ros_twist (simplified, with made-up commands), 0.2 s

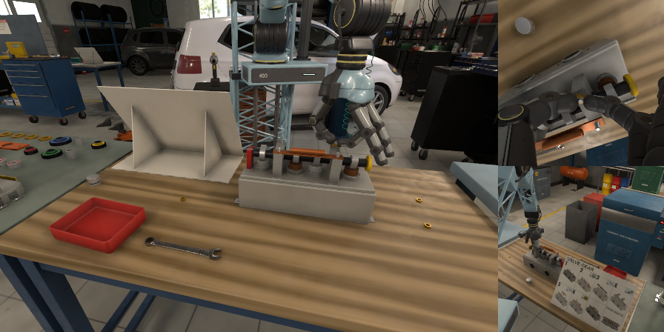R 712 3 161, 1 -1 -100, 80 59 0, 6, tips 0 -16 157, 30 112 167, 0 13 160, -30 115 165. Base. Camera 1221 -312 394, -87 16 -47, 18 98 0

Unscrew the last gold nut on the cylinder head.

twist: {linear: {x: -0.002, y: 0.001, z: 0.001}, angular: {x: -0.01, y: -0.01, z: 1.69}}
gripper: {position: 0.000}
thumb: {thumb_x: 0.000, thumb_y: 0.006, thumb_z: -0.005}
index: {index_x: 0.000, index_y: -0.027, index_z: 0.018}
middle: {middle_x: 0.000, middle_y: -0.010, middle_z: -0.007}
ring: {ring_x: 0.000, ring_y: -0.030, ring_z: 0.020}
cmd_vel: {linear: {x: 0.000, y: 0.000}, angular: {z: 0.00}}
